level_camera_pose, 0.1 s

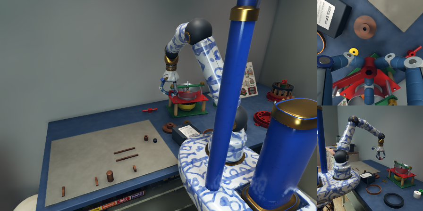R 68 467 1019, 0 100 0, -49 0 87, 18, tips 0 -18 131, 12 9 132, -16 7 131. Base. Camera 686, 0 47 88, 100 0 0
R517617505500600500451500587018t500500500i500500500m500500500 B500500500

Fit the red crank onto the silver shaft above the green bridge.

R523614516500600500452500588004t500518487i480480477m529493476
